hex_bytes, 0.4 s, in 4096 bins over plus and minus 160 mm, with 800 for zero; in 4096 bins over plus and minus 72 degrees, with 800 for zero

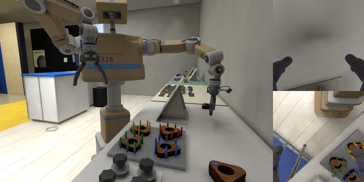R -222 84 753, 0 100 0, 92 0 40, 126, tips 0 -74 146, 0 74 147. L 441 265 869, -1 100 -1, -53 -1 -85, 99, tips 0 58 146, 0 -58 147. Base. Camera 352, 0 17 99, 100 0 0

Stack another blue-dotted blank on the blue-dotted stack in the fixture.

8028087FE8008008000008008008008008008007A32968508008086E8364800800800800800800800800800
